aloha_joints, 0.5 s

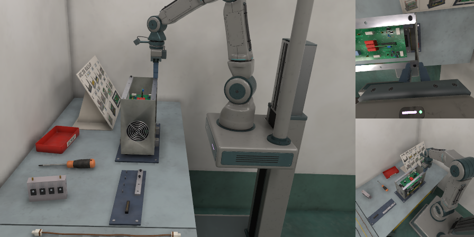R joints 25 6 -3 117 0 57 -28, 409 -184 265, 0 0 -100, 0 -100 0, 22. Torso joints 505. Base. Camera 388 1250 639, -6 -92 -38, -100 4 6
[0.443, 0.113, -0.044, 2.036, 0.002, 0.992, -0.491, 0.20, 0.505, 0.000, 0.000, 0.000]

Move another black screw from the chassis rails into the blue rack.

[0.444, 0.117, -0.044, 2.038, 0.002, 0.986, -0.492, 0.17, 0.505, 0.000, 0.000, 0.000]
